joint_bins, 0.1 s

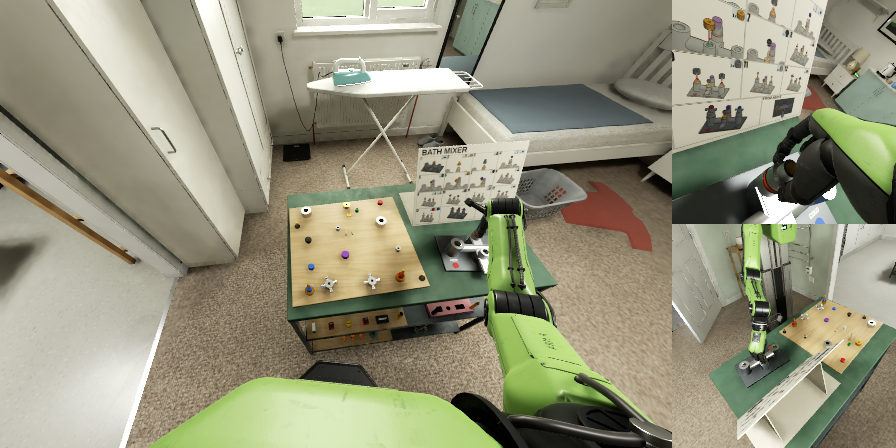R joints 34 26 58 -64 37, 624 -461 95, 0 0 -100, 69 -72 0, 9, tips 4 30 125, 26 64 125, 6 44 70, -10 42 62. Torso joints 786. Base. Camera 124 6 734, 60 5 -80, 9 -100 0

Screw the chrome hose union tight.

128 128 128 128 128 0 129 128 127 126 128 128 128 128 128 128 128 128 128 128 128 128
